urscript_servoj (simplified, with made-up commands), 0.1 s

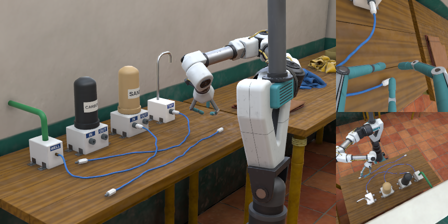R joints 112 61 -109 129 -121 115 11, 447 -403 104, 25 -69 -68, -70 -61 36, 30, tips 0 -22 200, 18 10 200, -18 11 200. Torso joints 291. Camera -509 1387 758, 51 -80 -31, -84 -54 0
servoj([1.9466, 1.0707, -1.8959, 2.2501, -2.1070, 2.0131, 0.1922])
rq_move(211)
set_thumb([0.000, -0.022, 0.200])
set_index([0.018, 0.010, 0.200])
set_middle([-0.018, 0.011, 0.200])
set_torso([0.291])

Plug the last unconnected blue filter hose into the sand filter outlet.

servoj([1.9441, 0.9850, -1.9962, 2.1881, -1.9823, 2.0258, 0.4511])
rq_move(212)
set_index([0.018, 0.010, 0.199])
set_middle([-0.018, 0.011, 0.199])
